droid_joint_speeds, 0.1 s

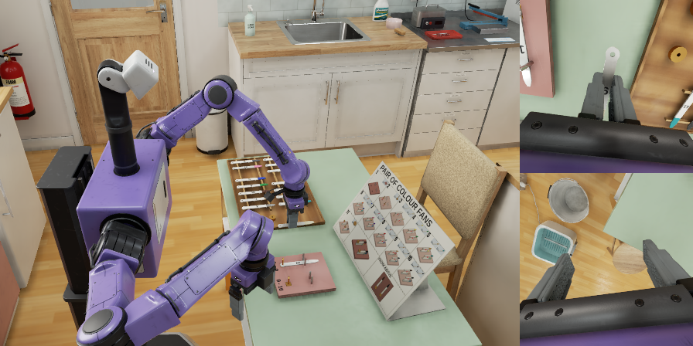R joints 152 78 48 125 -27 -123 129, 383 -316 1052, 0 0 -100, 68 74 0, 94. L joints 135 3 15 96 -7 -49 45, 521 165 879, 0 0 -100, -15 99 1, 13. Torso joints 715. Base. Camera 372 -1055 1910, 3 83 -56, 100 -3 1

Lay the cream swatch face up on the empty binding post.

[0.00, -0.01, 0.00, 0.00, 0.00, 0.01, 0.00, 0.00, -0.14, -0.47, 0.25, -0.36, 0.25, -0.17, 0.34, 1.00, 0.000, 0.000, 0.000, 0.00]
